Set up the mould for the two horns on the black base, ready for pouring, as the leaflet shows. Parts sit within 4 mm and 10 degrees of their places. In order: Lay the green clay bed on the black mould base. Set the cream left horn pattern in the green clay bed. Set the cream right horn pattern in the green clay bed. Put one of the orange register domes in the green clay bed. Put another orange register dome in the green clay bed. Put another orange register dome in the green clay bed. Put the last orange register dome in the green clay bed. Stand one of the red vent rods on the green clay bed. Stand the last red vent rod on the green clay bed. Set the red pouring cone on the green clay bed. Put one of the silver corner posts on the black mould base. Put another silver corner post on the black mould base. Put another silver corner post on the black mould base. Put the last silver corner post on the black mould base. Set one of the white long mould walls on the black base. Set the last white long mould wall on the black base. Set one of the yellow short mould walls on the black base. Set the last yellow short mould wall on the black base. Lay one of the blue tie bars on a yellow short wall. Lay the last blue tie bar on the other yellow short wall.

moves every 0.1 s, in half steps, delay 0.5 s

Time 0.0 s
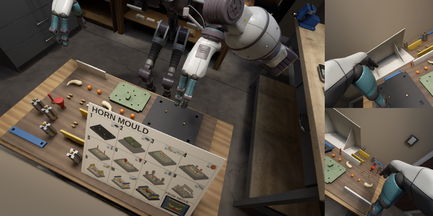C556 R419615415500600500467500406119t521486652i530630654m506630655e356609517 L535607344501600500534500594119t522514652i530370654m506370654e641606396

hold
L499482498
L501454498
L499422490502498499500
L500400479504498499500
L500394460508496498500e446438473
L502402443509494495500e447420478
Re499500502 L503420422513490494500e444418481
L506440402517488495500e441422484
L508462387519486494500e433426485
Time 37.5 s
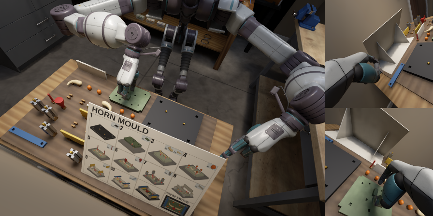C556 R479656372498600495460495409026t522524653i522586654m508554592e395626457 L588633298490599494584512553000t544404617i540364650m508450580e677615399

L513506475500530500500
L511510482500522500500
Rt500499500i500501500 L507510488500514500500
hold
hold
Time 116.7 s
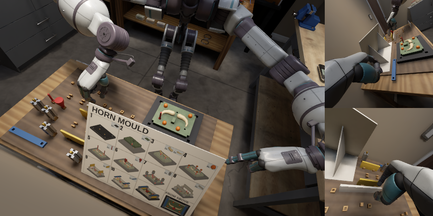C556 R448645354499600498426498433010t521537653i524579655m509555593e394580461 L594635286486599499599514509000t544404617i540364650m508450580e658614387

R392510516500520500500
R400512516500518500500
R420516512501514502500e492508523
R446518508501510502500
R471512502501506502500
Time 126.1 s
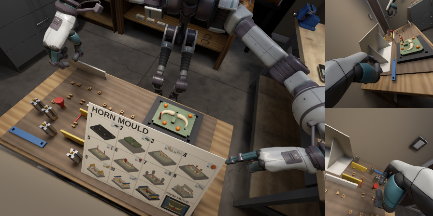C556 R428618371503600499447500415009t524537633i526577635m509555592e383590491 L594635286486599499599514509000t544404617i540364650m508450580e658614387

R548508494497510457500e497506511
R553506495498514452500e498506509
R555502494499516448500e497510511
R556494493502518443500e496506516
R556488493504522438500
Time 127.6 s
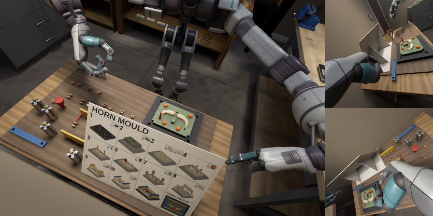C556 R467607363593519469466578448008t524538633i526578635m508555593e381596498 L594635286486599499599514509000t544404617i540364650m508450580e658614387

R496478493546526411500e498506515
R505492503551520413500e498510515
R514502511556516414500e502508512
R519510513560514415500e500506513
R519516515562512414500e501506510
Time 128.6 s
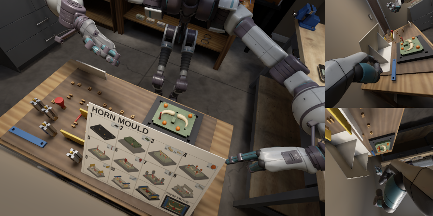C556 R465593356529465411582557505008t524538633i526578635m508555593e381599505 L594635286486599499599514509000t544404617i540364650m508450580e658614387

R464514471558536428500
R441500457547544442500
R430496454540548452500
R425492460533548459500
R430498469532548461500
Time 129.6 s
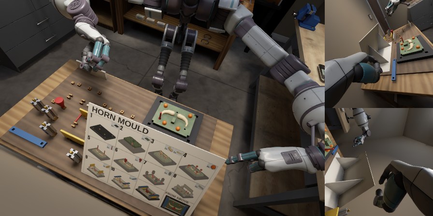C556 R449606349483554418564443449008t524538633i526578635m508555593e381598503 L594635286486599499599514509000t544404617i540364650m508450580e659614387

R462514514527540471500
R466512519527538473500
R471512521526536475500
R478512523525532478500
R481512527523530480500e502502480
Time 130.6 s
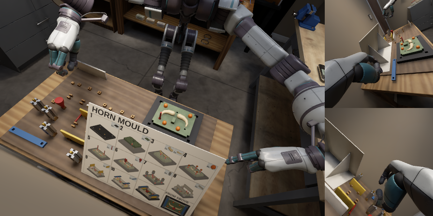C556 R429614357485594469482467407008t524538633i526578635m508555593e382594495 L594635286486599499599514509000t544404617i540364650m508450580e659614387

R497504524516518491500
R496502522512514492500
R498502520511512495500
R498500515509510495500
R502502512509508495500
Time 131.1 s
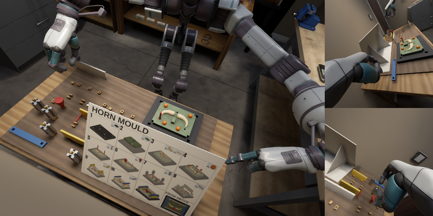C556 R427617365494599487459486410008t524538633i526578635m508555593e383593492 L594635286486599499599514509000t544404617i540364650m508450580e659614387

R500500508506506498500
R499500504504504499500
hold
hold
R500494494501490502500
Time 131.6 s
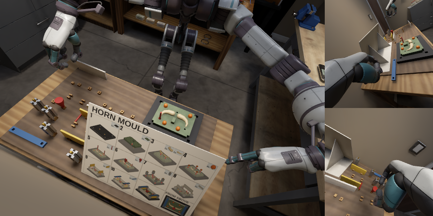C556 R427617370498600496449496414008t524538633i526578635m508555593e383592491 L594635286486599499599514509000t544404617i540364650m508450580e659614387

R500490487501480502500
R499488482501470502500
R497492478498464501500
R499494475498462501500
R499498475499462502500
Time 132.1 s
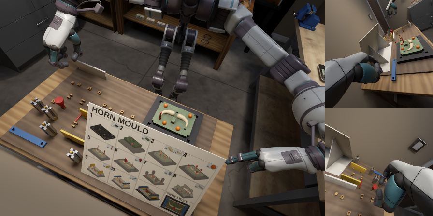C556 R427617371499600499449498414008t524538633i526578635m508555593e383592490 L594635286486599499599514509000t544404617i540364650m508450580e659614387

R499498475499460502500
R499498475498460501500
R497498476498462501500
R497500476498462501500
R497500476498460501500
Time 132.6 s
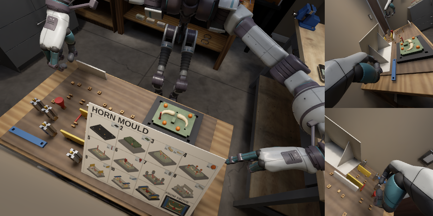C556 R427615365498600498478498403008t524538633i526578635m508555593e383593490 L594635286486599499599514509000t544404617i540364650m508450580e659614387

R499500475498460501500
R499502475499462502500
R498504473499462502500
R498506473498462501500e506498473 Le500500500
R497510476500462500500e508498472
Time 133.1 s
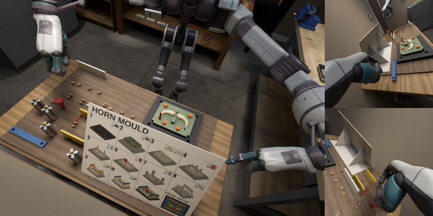C556 R426615359497600496513497401008t524538633i526578635m508555593e383594487 L594635286486599499599514509000t544404617i540364650m508450580e659614387

R497516476498460501500
R497526476498460501500
R499534475498462501500
R499544475499462502500
R499562475499462502500
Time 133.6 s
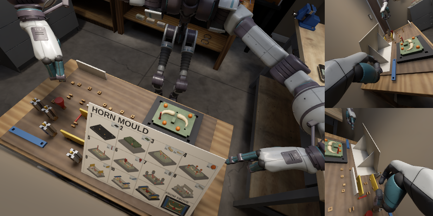C556 R426616352498600495547496412008t524538633i526578635m508555593e385595480 L594635286486599499599514509000t544404617i540364650m508450580e659614387

R499578475498462501500e512524463
R497598478500466500500e512528469
R496610480500470500500e511534474
R498616486498478501500e508542479
R499618490498484501500e506542486
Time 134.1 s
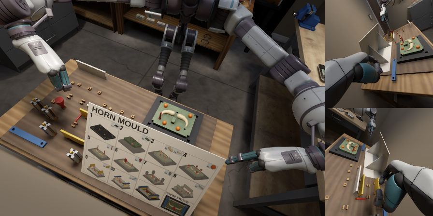C556 R425624347499600493572496431008t524538633i526578635m508555593e387598473 L594635286486599499599514509000t544404617i540364650m508450580e659614387

R498606494e503536495
R499596498500496500500e503532495
R500574500e501524498
R500552500501498502500
R500526500
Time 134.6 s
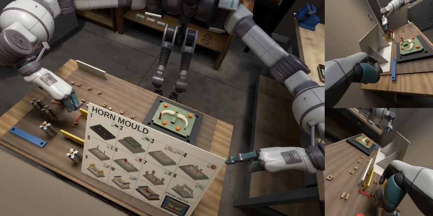C556 R425653341501600491588495453008t524538633i526578635m508555593e390608464 L594635286486599499599514509000t544404617i540364650m508450580e659613387

hold
R500500500
hold
hold
hold
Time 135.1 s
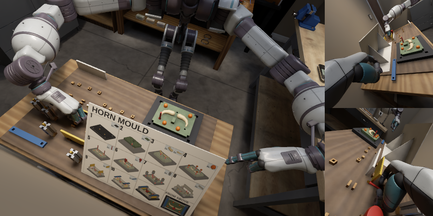C556 R425670341501600492589495456008t524538633i526578635m508555593e390614463 L594635286486599499599514509000t544404617i540364650m508450580e659614387

hold
R503502497499500498500
R505504496
R505510496
R502514499
R500512500
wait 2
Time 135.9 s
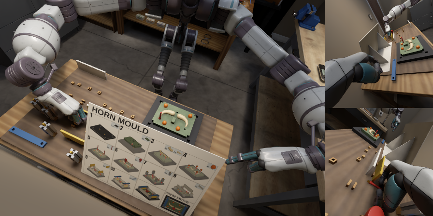C556 R425671341502600492589495455008t524538633i526578635m508555593e391614463 L594635286486599499599514509000t544404617i540364650m508450580e659614387

Rt500503500i500497500
Rt500504500i501495500
hold
Rt500503500i501495500
Rt500503500i500496500
Ri500496500
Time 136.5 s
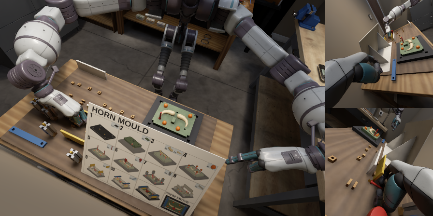C556 R425673340502600492589495455008t524538633i526578635m508555593e391615463 L594635286486599499599514509000t544404617i540364650m508450580e659614387

Rt500503500i500496500
Rt499503500i500496500
Rt499504500i500496500
Rt500499500i500500501
Rt501502498i501497498m501500499
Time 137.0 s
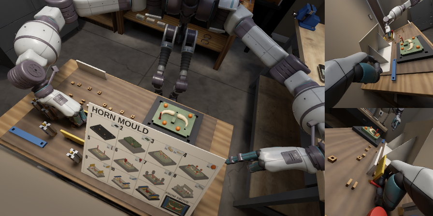C556 R425673340502600492589495455000t524543633i527571635m508555593e391615463 L594635286486599499599514509000t544404617i540364650m508450580e659614387

Rm501500497
R500500500t501504499i501496498m500499496
R500496500m500500496
R500490500t500504499m500500496
R500484500i500495498
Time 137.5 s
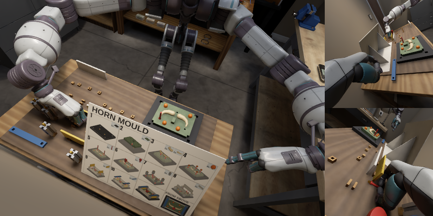C556 R425673341502600492589495455000t524545633i528568635m508555593e391615463 L594635286486599499599514509000t544404617i540364650m508450580e659614387

R500480500t500505498m500500497
R500480500t501506498i501494497
R500478500
R500478500t501507497i501493496m500500498
R500482500
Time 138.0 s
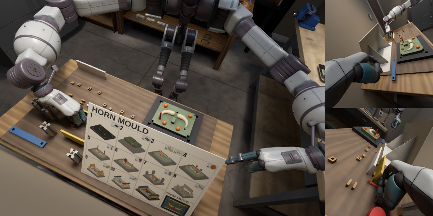C556 R425671341502600492589495455000t524546633i528568635m509555587e391614463 L594635286486599499599514509000t544404617i540364650m508450580e659614387

R500490500t501508496i501491495m500501497
hold
hold
Rt501509496i502490494m500500498
hold
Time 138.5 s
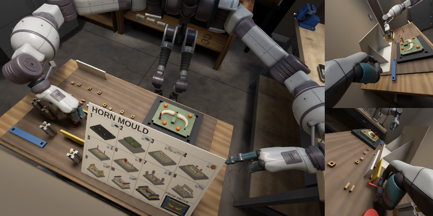C556 R425666341502600492589495455000t524546633i527568636m509555584e391613463 L594635286486599499599514509000t544404617i540364650m508450580e659614387

hold
Rt502510496m500500498
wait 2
R500474500
R502448499e500478500
R505430503500504500500e497472505
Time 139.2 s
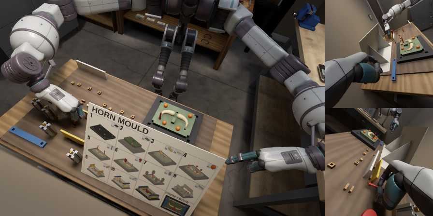C556 R425665341502600492589495455000t524546633i527568636m509555580e391613463 L594635286486599499599514509000t544404617i540364650m508450580e659614387

R511432507500508500500e495472506
R524450516503516497500e490478522
R539470524505526496500
R545488530507534496500
R550494533506536494500
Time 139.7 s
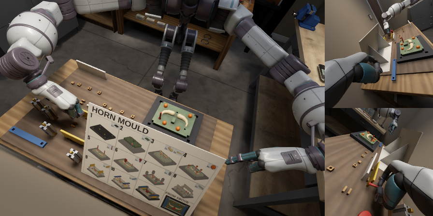C556 R426657341502600492589495455000t524547633i527568636m509555579e390609463 L594635286486599499599514509000t544404617i540364650m508450580e659613387

R550498533506536492500
R550500533504536493500
R549500531504536493500
R550500533504536493500
R550500533504536493500
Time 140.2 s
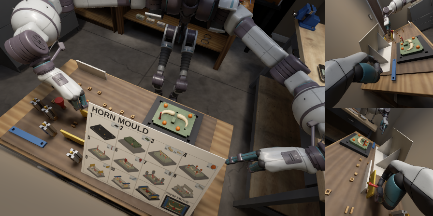C556 R435649347503600496576495435000t524547633i527568636m509555579e387605471 L594635286486599499599514509000t544404617i540364650m508450580e659614387

R550500533504536493500e494488523
R550502533503536491500
R550502533503536491500
R550508535503536491500
R550510533502536491500
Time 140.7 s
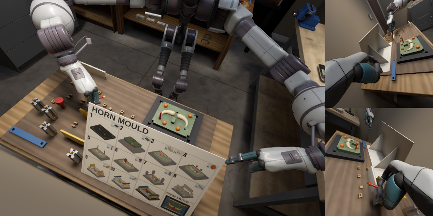C556 R448649355507600498550495414000t524547633i527568636m509555579e384604480 L594635286486599499599514509000t544404617i540364650m508450580e659614387

R550516533502536491500
R550522533502536491500
R550534535502536491500
R548546534502534493500
R542562529500530494500e504514484
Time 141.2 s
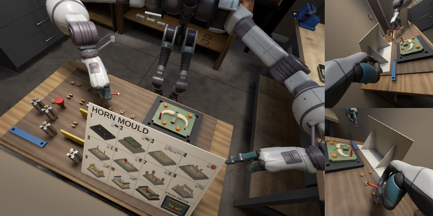C556 R461651363514599497519494402000t524547633i527568636m509555579e383603485 L594635286486599499599514509000t544404617i540364650m508450580e659614387

R534572521501524496500
R519566513501514498500
R507550504
R500526500
R500508500500500500500
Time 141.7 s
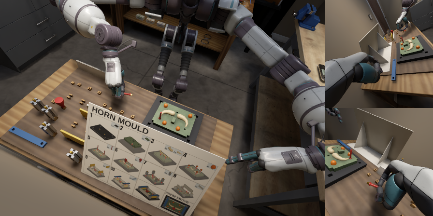C556 R474660371519598492488494401000t524547633i527568636m509555579e384607483 L594635286486599499599514509000t544404617i540364650m508450580e659614387

hold
Rt501509496i502489493
R500500500
hold
hold
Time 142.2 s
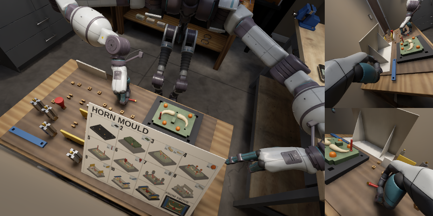C556 R476671373519598491482495402000t524547633i527568636m509555579e384610481 L594635286486599499599514509000t544404617i540364650m508450580e659613387

R500504500
R500508500
R500510500
R500510500
R500508500
R500508500
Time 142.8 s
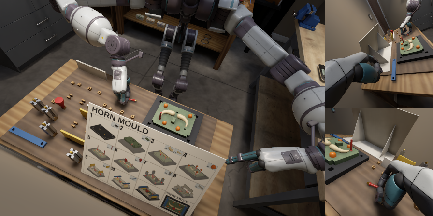C556 R476671373519598491482495402000t524547633i527568636m509555579e384610481 L594635286486599499599514509000t544404617i540364650m508450580e659613387

R500500500
hold
hold
hold
hold
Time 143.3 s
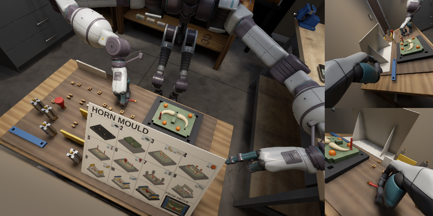C556 R476673373519598491482495402000t524547633i527568636m509555579e384611481 L594635286486599499599514509000t544404617i540364650m508450580e659613387

hold
Rt501507497i502491495
Rt501502499i501497498
Rt500499500i500501500
hold
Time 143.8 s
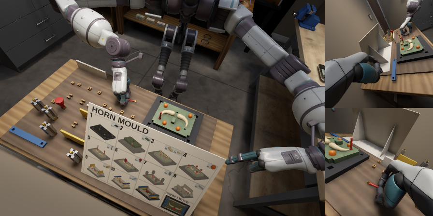C556 R476672373519598491482495402000t524547633i527568636m509555579e384611481 L594635286486599499599514509000t544404617i540364650m508450580e659613387

Rt500499500
Rt500498500i500502500
Rt500496500i499504500
Rt500493500i499509500m500499504
Rt500491500i499510499m500499508
Rt500494500m500498509
Rm500500509
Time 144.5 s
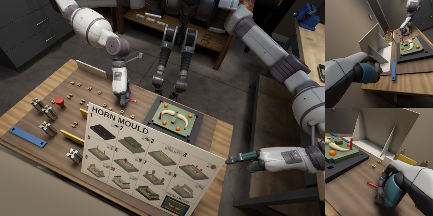C556 R476672373519598491482495402000t524545633i527569636m509555579e384611481 L594635286486599499599514509000t544404617i540364650m508450580e659613387

Rm500500506
Rm500501504
hold
Rm500500501
R501492502m500500501
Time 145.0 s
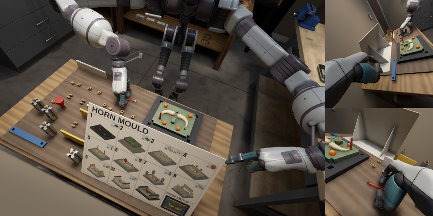C556 R476673373519598491482495402010t524537633i526580635m509554587e384611481 L594635286486599499599514509000t544404617i540364650m508450580e659613387

R501484502
R500472500t500501500
R496462501499502498500
R481454506501508496500
R465452515503512495500
R453452518505516494500
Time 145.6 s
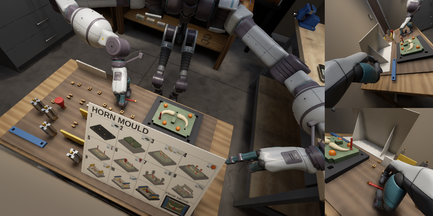C556 R476672373519598491482495402011t524536633i526580635m509554592e384611481 L594635286486599499599514509000t544404617i540364650m508450580e659613387

R453452518504516493500
R462460514504514493500
R474474510503510497500
R487488504
R496496501
